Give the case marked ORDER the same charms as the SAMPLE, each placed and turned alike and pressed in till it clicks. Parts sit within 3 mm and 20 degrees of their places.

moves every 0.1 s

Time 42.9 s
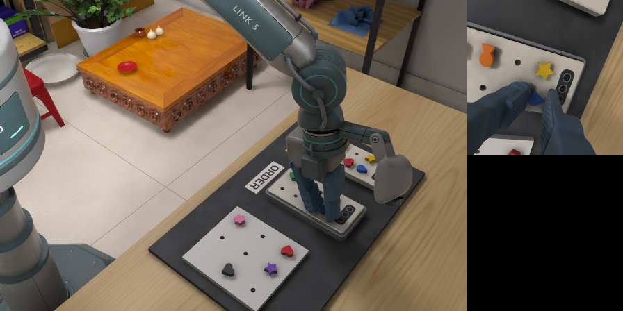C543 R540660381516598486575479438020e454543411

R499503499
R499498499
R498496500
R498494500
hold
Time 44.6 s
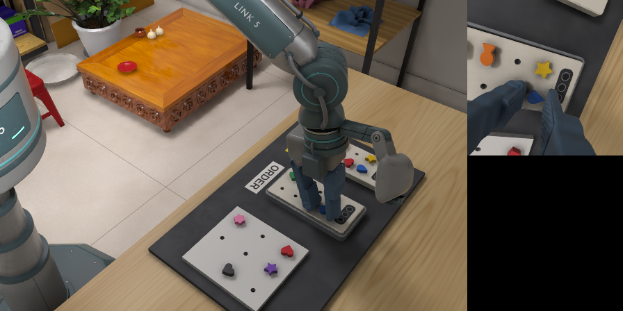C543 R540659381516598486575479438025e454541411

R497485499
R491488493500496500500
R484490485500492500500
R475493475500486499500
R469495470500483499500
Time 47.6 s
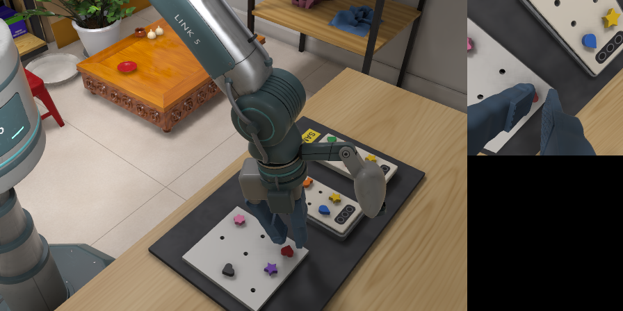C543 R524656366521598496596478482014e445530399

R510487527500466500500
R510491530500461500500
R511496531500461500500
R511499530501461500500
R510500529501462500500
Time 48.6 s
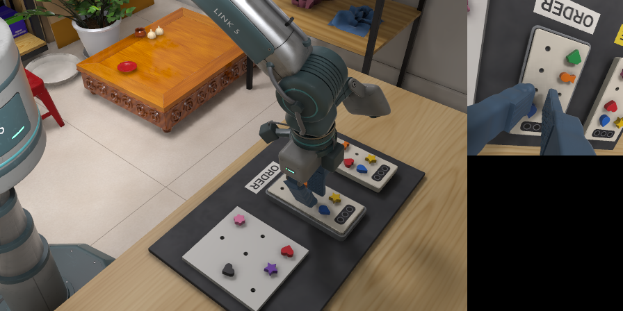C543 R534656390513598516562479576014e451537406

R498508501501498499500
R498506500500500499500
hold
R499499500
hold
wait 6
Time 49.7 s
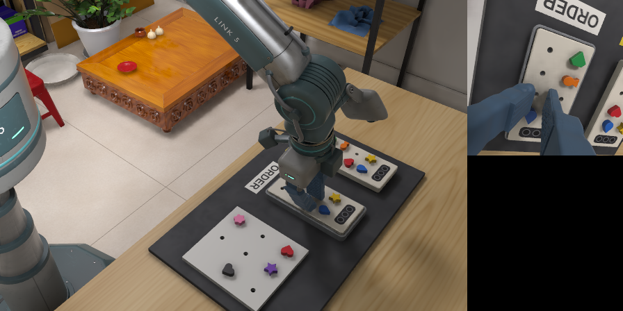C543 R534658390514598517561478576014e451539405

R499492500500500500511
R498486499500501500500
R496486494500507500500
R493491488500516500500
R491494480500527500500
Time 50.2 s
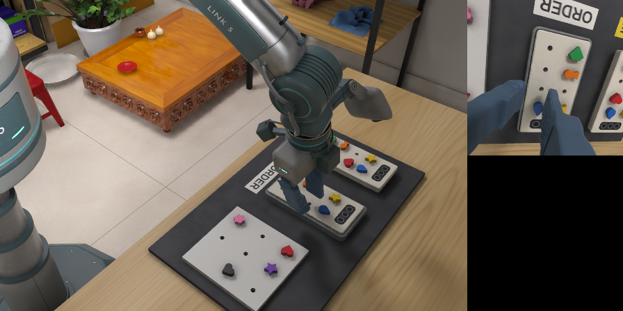C543 R532654387516598514572478566025e450535405

R489494474500535500500
R487495471500538500500
R487497470500539499500
R487500471500539500500
R487503471500538500500
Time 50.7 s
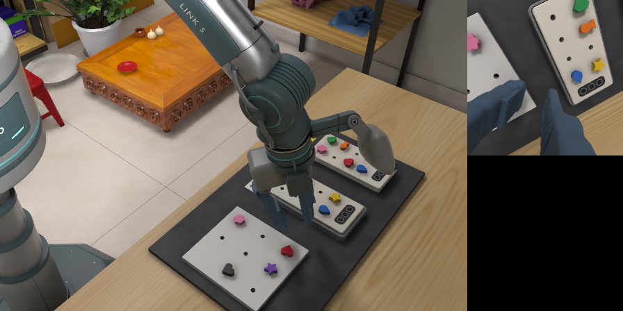C543 R526653372522598502597478506025e445529401

R489507474500534500500
R490510478499529500500
R492509485499521500500
R494505490499513500500
R497502495499506500500
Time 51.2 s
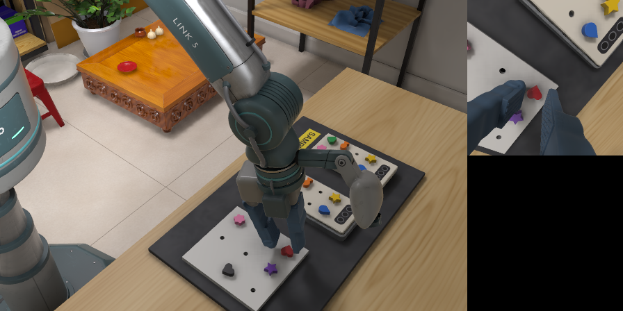C543 R523658363521598493592478468025e445530398

hold
hold
R499498501500500500500
hold
R499501500
R500505500
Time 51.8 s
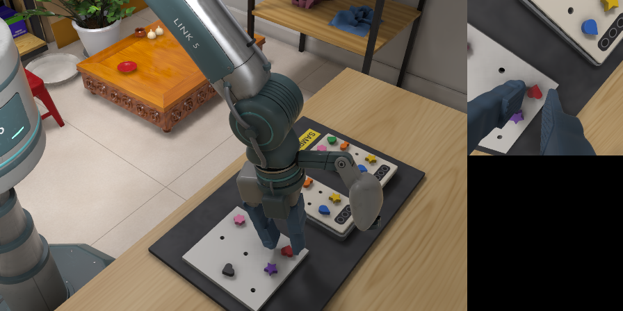C543 R523658363521598492592478467025e445531398

R501508500
R500509501
R499508501
R498506500
R498504500
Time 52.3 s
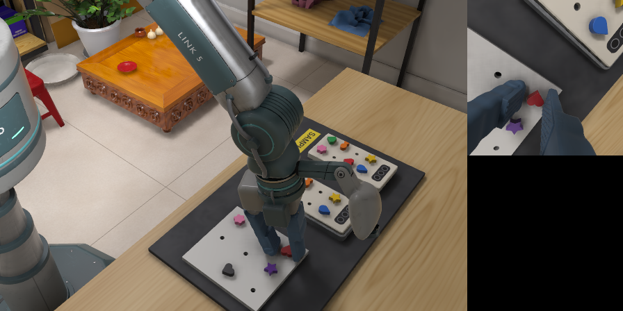C543 R523662363520598493592478467025e446534398

hold
hold
hold
R499503500500500500496
hold
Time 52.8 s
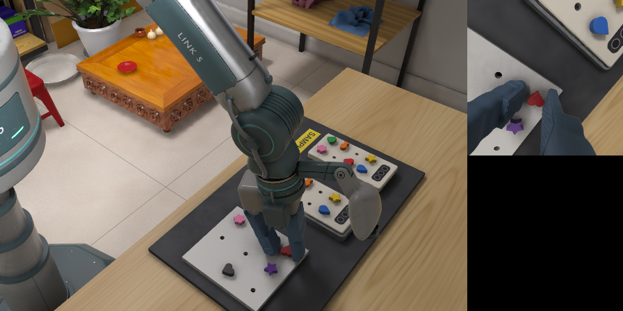C543 R523663363520598493592479467024e446534398

R499502500500500499490
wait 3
R499501500500500500494
hold
hold
R499499500
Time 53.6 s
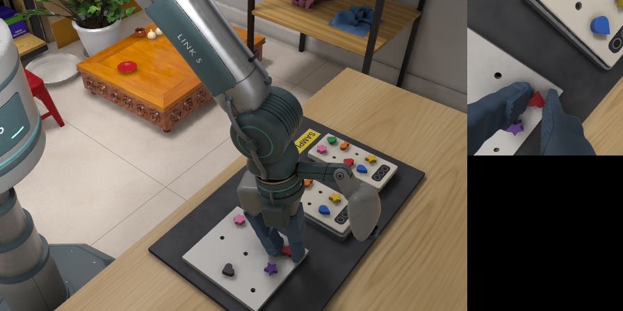C543 R523663363520598493592478467019e446534398

R499496500
R499489500
R499482501500498500500
R501481506500492500500
R504484513500484500500
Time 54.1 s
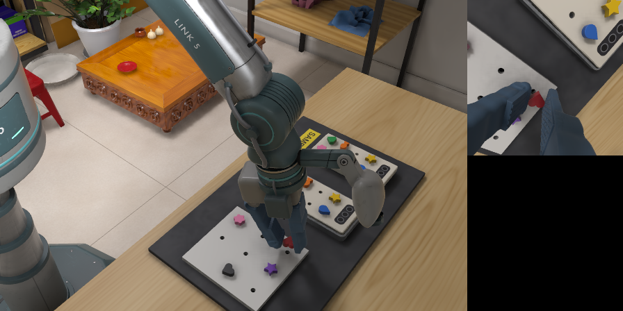C543 R524657365521598494594478474019e445531398

R507487521500474500500
R509487527500466500500
R511491530500462500500
R511495531500461500500
R511500530501461500500
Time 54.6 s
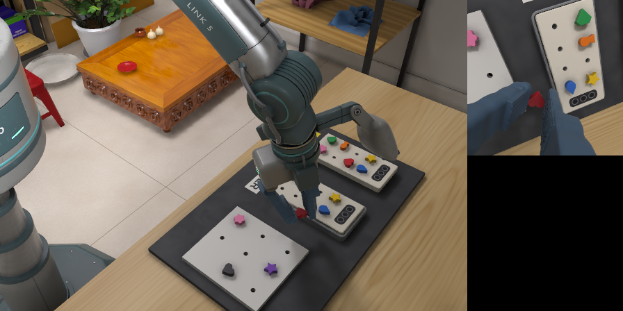C543 R529654378520598506592479533019e446530402

R510501529501462500500
R508503526501465500500
R506503522500471499500
R504503515500479499500
R502503510501487500500
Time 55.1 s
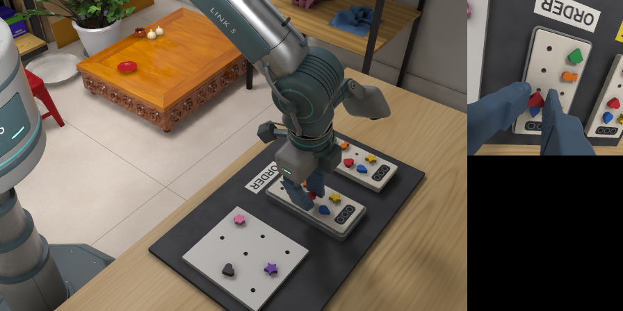C543 R533656389514598516564479574019e450536405

R501505505501494500500
R499508502
R498506500
hold
hold
hold
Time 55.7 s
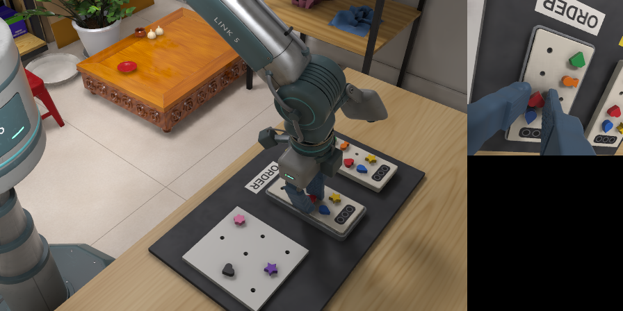C543 R533658390514598517562478576019e451539405

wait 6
R499500500
R500502500
R499504500
R499504500
hold
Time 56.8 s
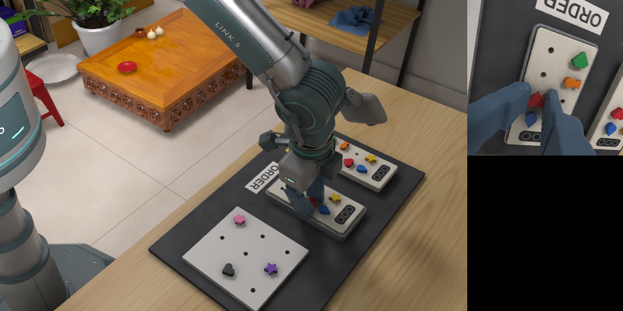C543 R534660390514598517562478576019e452540405

R499500500
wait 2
R499503501500500500490
R499505501
R499508501
R499510501
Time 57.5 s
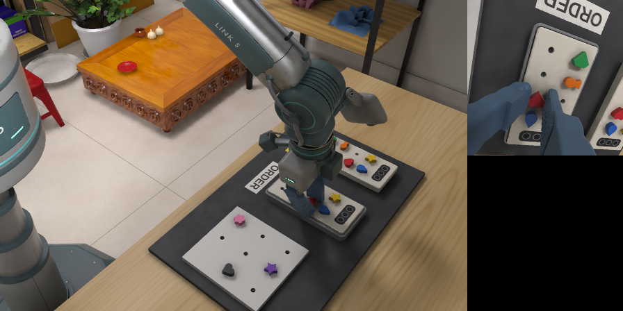C543 R534660390514598517562478576019e452541405

R499510501
R499509501
R499504501
R498499501
R498496500
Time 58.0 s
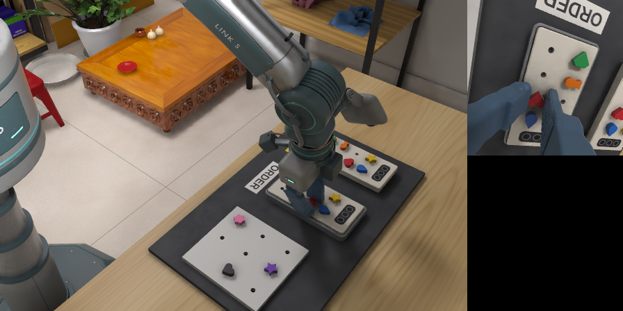C543 R534660390514598517562478576019e452541405

R498495500
hold
R498496501
hold
hold
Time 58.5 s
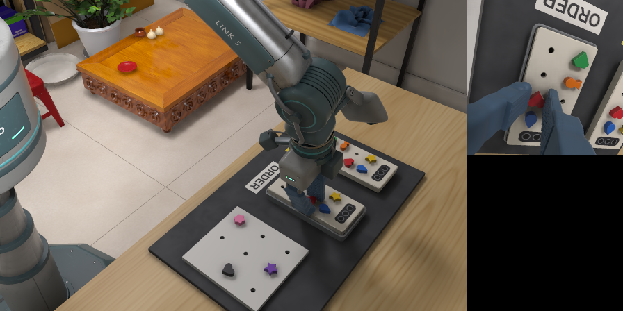C543 R534660390514598517562478576019e452540405

hold
R498500500
R498502500500500500510
R498502500500500500504
hold
hold
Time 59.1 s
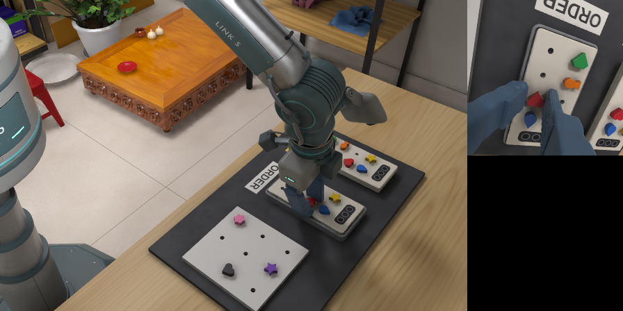C543 R534660390514598517562478576022e452540405

R499499499
R499496500
R499492500
R499487500
R497485499
R490487497500505500500
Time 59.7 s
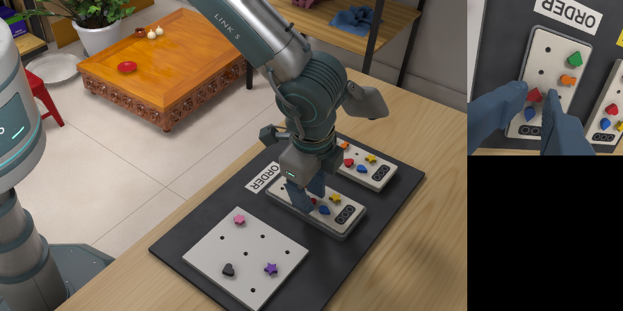C543 R534656390514598517562478576023e451538406

R480491494500512500500
R469493491501520499500
R460494488501526499500
R455497486501528499500
R455500486501528499500
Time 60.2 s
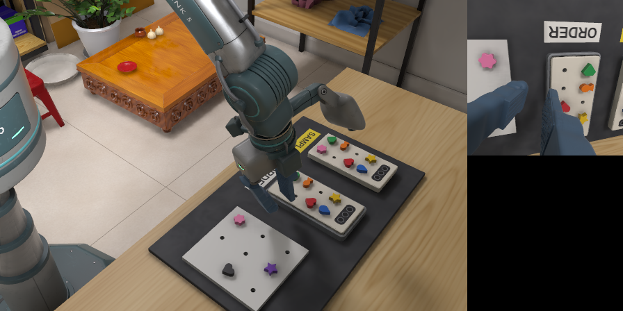C543 R518654385520597512584476549023e443522403

R460505487500525499500
R466508489500522499500
R476509493500515500500
R484507496500510500500
R492504498
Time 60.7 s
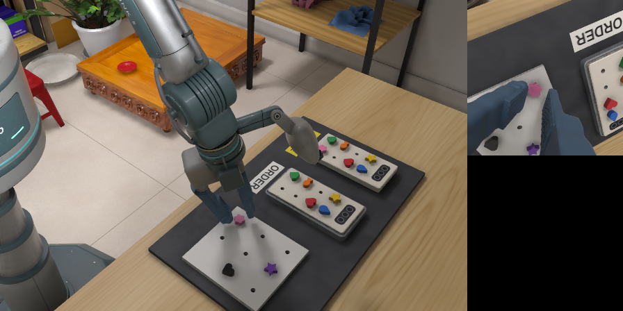C543 R503657381525597505595475519023e438516401

hold
hold
hold
hold
hold
R499499502
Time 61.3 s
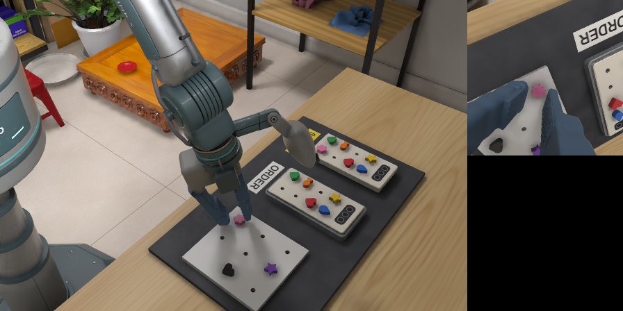C543 R503658380525597504595475518023e438516401

hold
hold
hold
R502502501
R504506502
R503509502
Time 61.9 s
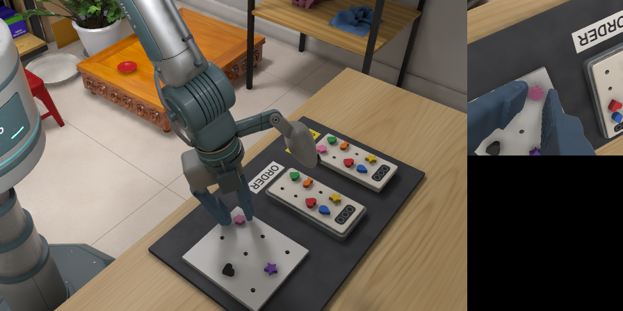C543 R504659381525597504595475518023e439518401

R500509500
R498508500
R498506500
R498503500
R499503500
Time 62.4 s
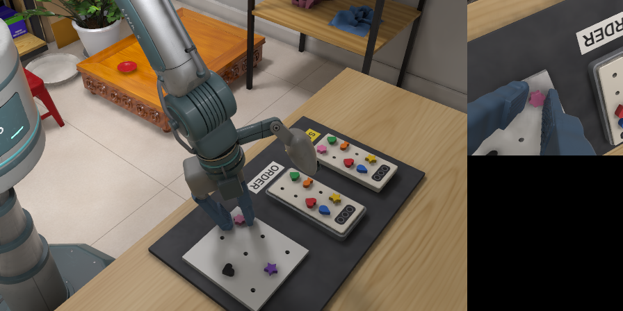C543 R504662381525597504595475518021e440520400

R499503500500500500497
hold
R500503500500500499490
hold
hold
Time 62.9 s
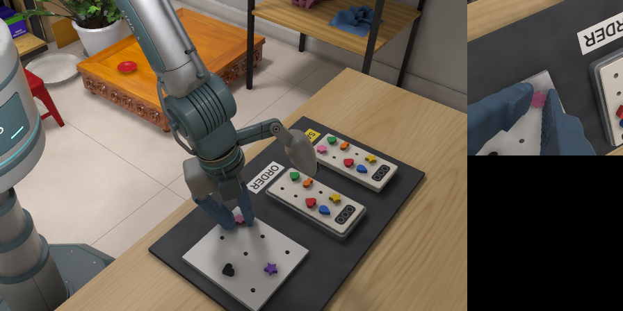C543 R504663381525597505595475518016e440520400

hold
R500501500500500500494
hold
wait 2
R499500501
R500498501
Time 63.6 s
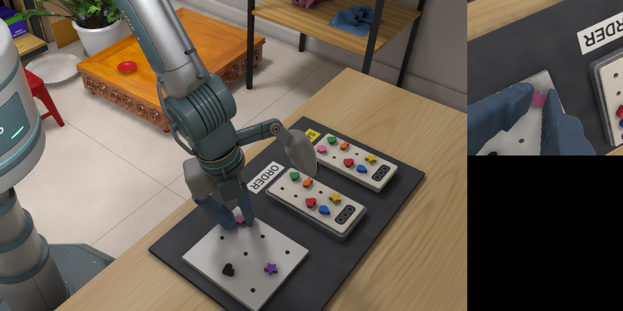C543 R504663381525597505595475518016e440520400

R500493501
R499486501
R503479504499502500500
R510479510500506500500
R521483518500511500500
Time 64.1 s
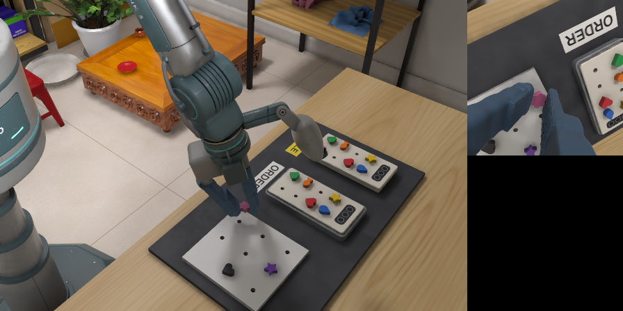C543 R507656383525597503596475512016e439516403

R530489526500516500500
R534494529500518500500
R532499527500517499500
R524503521500513499500
R515504514500509499500
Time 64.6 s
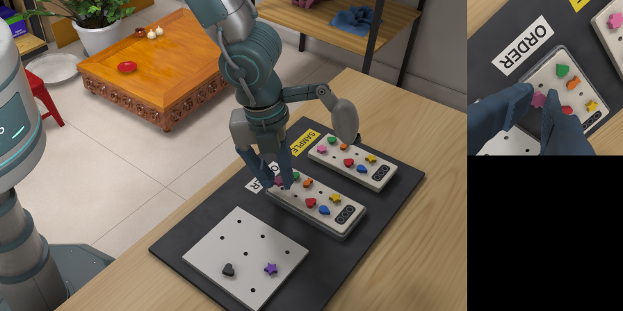C543 R521655395524597497596475488016e445519414

R508505507500505499500
R502508502
R500507500
hold
hold
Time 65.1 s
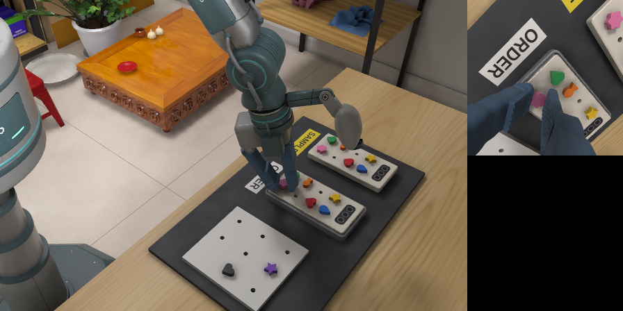C543 R524658397525597496595475484016e447523415

hold
R498499500
hold
R498499499
R498499499500501500500
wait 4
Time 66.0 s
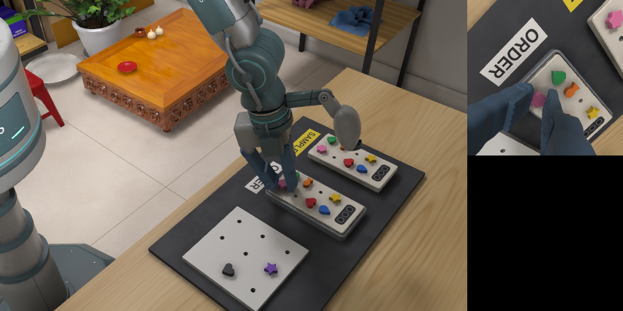C543 R523659397525597495595475483016e447523415

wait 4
R499499499500499500500
R498501499
R498504499
R498505500
hold
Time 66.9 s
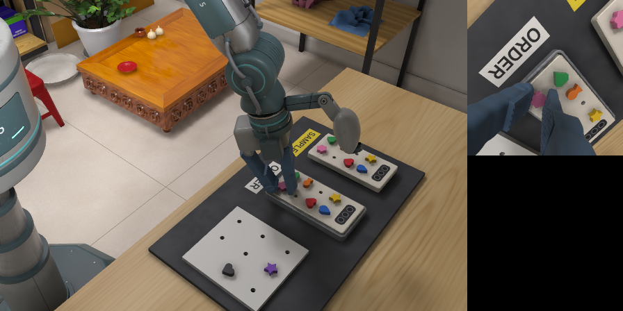C543 R523660397525597496595475484016e448524415

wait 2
R499504500500500500490
R500506499
R500509499
R500511499
R500511499
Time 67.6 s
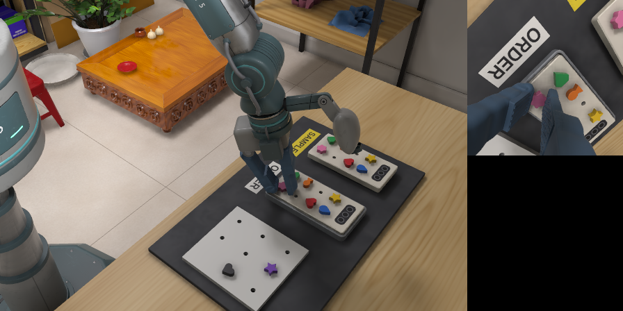C543 R523660397525597496595475484016e448525415

R500510499
R499505499
R499500500
R498498500
R498496500
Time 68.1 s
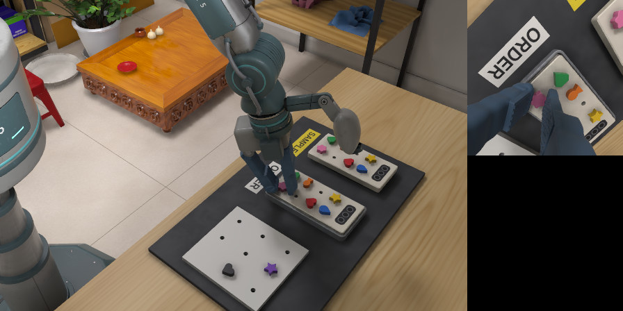C543 R523660397525597496595475484016e448524415

hold
hold
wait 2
R499498499
hold
hold
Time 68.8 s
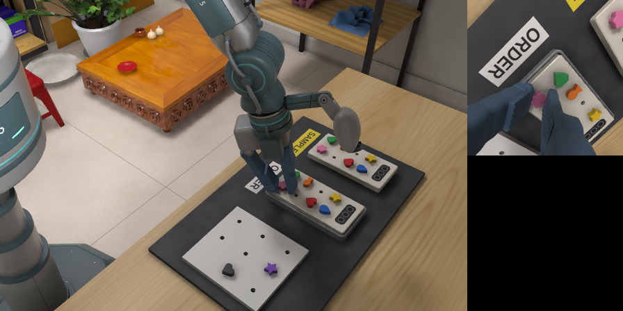C543 R523660397525597496595475484016e448523415

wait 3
R498500500
R498502500500500500510
R498502500500500500504
hold
hold
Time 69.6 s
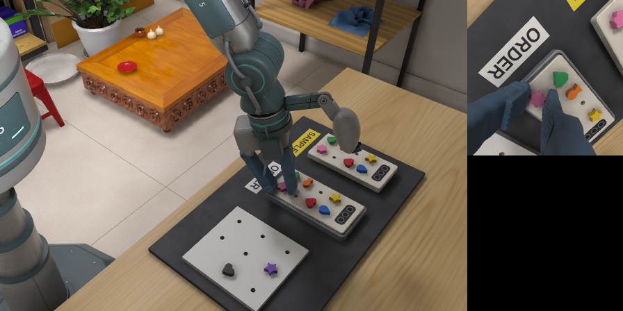C543 R523660397525597495595474484020e448524415

hold
R498497499
R498493500
R499488500
R499483500
R497478500
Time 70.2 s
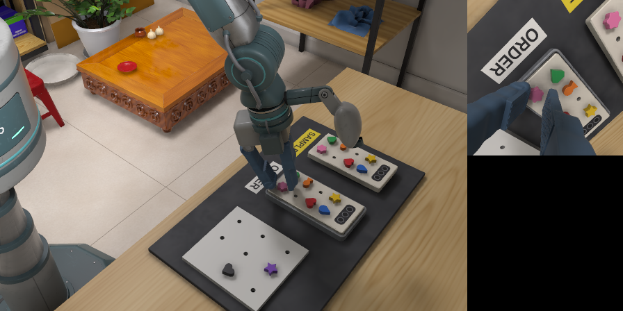C543 R523656397525597495595475484020e446521415

R495472501500500500540
R492464502
R487460503
R482460504
R479464504
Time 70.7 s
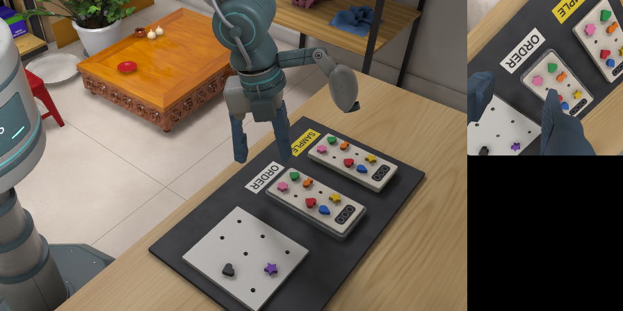C543 R519640398525597495595474484060e438508418

R481472504
R484480504
R489489503
R492494502
hold
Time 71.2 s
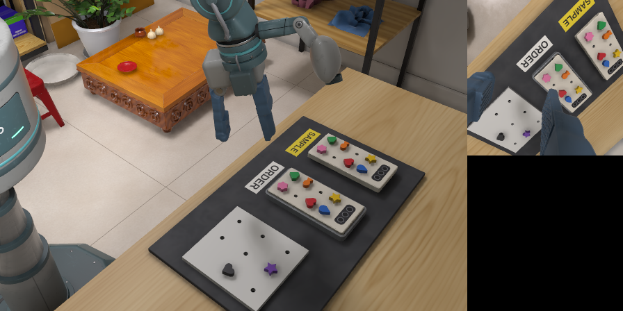C543 R512631400525597495595474484060e431499419

R497498500
hold
hold
hold
hold
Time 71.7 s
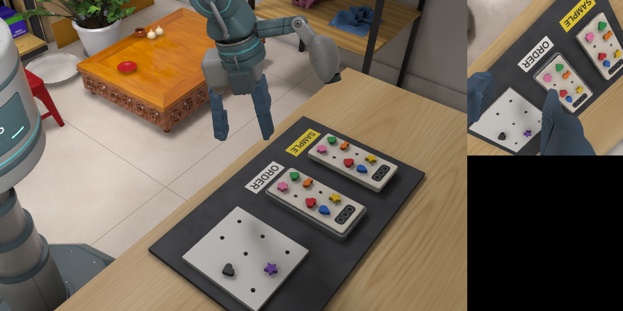C543 R512631400525597495595475484060e431499419

hold
hold
hold
hold
hold
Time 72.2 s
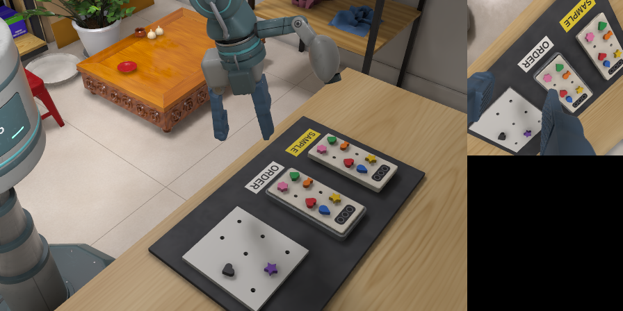C543 R512631400525597495595475484060e431499419

done
